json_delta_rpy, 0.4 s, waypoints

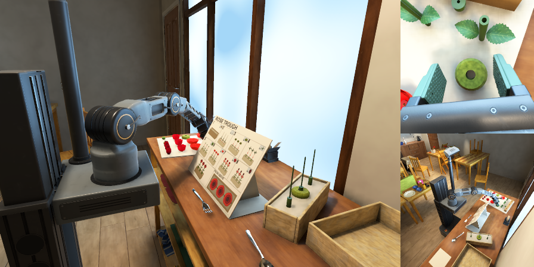R 612 484 61, 60 21 -77, 34 -94 0, 72. Base. Camera 75 -744 500, 33 90 -28, 94 -35 0

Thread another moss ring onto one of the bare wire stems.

{"arm": {"position": {"x": 3.3, "y": 0.5, "z": -28.6}, "rotation": {"roll": 0.0, "pitch": -0.1, "yaw": -0.3}}}
